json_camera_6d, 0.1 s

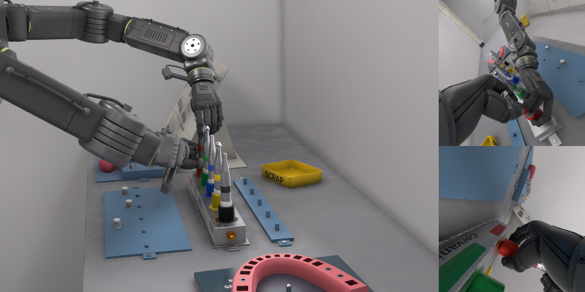R -35 46 1675, 79 26 55, -51 -20 84, 23, tips 12 22 104, 19 59 105, 5 56 106, -9 35 47, -18 35 43. L -42 -30 1654, 3 97 24, -18 -23 95, 12, tips 13 -26 105, 17 -52 105, 3 -50 105, -11 -46 102, -23 -49 92. Base. Camera 514, -3 -97 -25
{"right": {"position": [-0.035, 0.046, 1.675], "rotation": [-0.326, 0.945, 0.022, -0.513, -0.197, 0.836], "gripper": 0.023, "thumb": [0.012, 0.022, 0.104], "index": [0.019, 0.059, 0.105], "middle": [0.005, 0.056, 0.106], "ring": [-0.009, 0.035, 0.047], "little": [-0.018, 0.035, 0.043]}, "left": {"position": [-0.042, -0.030, 1.654], "rotation": [-0.982, 0.075, -0.171, -0.184, -0.235, 0.954], "gripper": 0.012, "thumb": [0.013, -0.026, 0.105], "index": [0.017, -0.052, 0.105], "middle": [0.003, -0.050, 0.105], "ring": [-0.011, -0.046, 0.102], "little": [-0.023, -0.049, 0.092]}, "base": [0.000, 0.000, 0.000]}

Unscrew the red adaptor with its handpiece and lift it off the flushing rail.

{"right": {"position": [-0.037, 0.045, 1.674], "rotation": [-0.337, 0.941, 0.040, -0.467, -0.204, 0.860], "gripper": 0.024, "thumb": [0.012, 0.020, 0.104], "index": [0.019, 0.060, 0.105], "middle": [0.005, 0.057, 0.106], "ring": [-0.009, 0.034, 0.048], "little": [-0.018, 0.034, 0.044]}, "left": {"position": [-0.041, -0.031, 1.654], "rotation": [-0.926, 0.120, -0.358, -0.376, -0.214, 0.901], "gripper": 0.011, "thumb": [0.013, -0.025, 0.105], "index": [0.017, -0.053, 0.105], "middle": [0.003, -0.045, 0.105], "ring": [-0.011, -0.043, 0.102], "little": [-0.023, -0.044, 0.092]}, "base": [0.000, 0.000, 0.000]}
